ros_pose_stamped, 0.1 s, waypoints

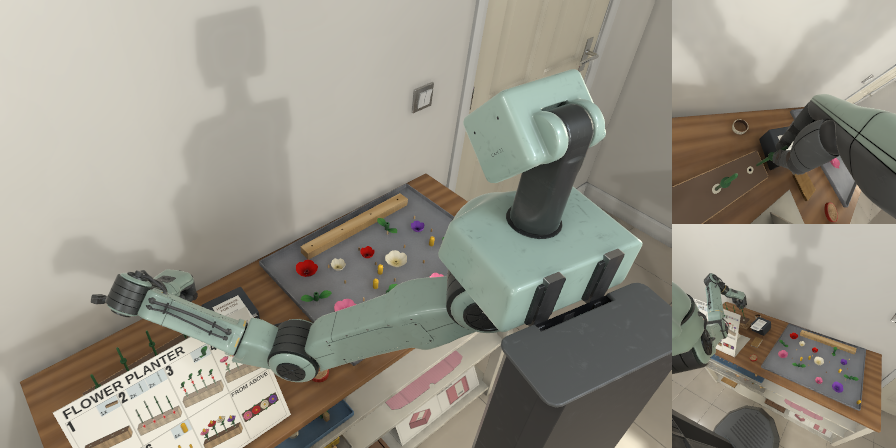R 570 458 193, 4 -5 -100, 79 -61 6, 0, tips 19 42 149, 22 63 150, 8 52 83, -13 49 73. Base. Camera -337 438 1215, 68 -30 -67, -41 -91 -1
pose: {position: {x: 0.5699, y: 0.4583, z: 0.1926}, orientation: {x: 0.897, y: 0.441, z: 0.009, w: 0.031}}
gripper: {position: 0.0000}
thumb: {thumb_x: 0.0194, thumb_y: 0.0424, thumb_z: 0.1491}
index: {index_x: 0.0223, index_y: 0.0626, index_z: 0.1503}
middle: {middle_x: 0.0077, middle_y: 0.0523, middle_z: 0.0826}
ring: {ring_x: -0.0133, ring_y: 0.0494, ring_z: 0.0728}
base: {forward: 0.0000, left: 0.0000, turn_left: 0.000}

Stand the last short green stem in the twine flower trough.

pose: {position: {x: 0.5672, y: 0.4648, z: 0.1845}, orientation: {x: 0.897, y: 0.441, z: 0.009, w: 0.031}}
thumb: {thumb_x: 0.0207, thumb_y: 0.0489, thumb_z: 0.1474}
index: {index_x: 0.0223, index_y: 0.0628, index_z: 0.1492}
middle: {middle_x: 0.0077, middle_y: 0.0523, middle_z: 0.0825}
ring: {ring_x: -0.0133, ring_y: 0.0494, ring_z: 0.0736}
base: {forward: 0.0000, left: 0.0000, turn_left: -0.001}
